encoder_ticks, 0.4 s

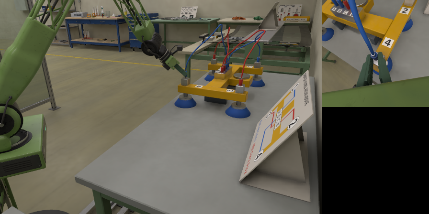R joints -12 32 118 53 -21 -34, 892 105 164, 70 -14 -70, -20 -98 0, 14. Torso joints 570. Base. Camera 308 -997 533, 34 85 -40, 92 -38 -4
1913,2416,3386,2652,1812,1657,14,570,0,0,2048

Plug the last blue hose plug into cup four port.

1914,2432,3391,2612,1802,1699,0,570,0,0,2048
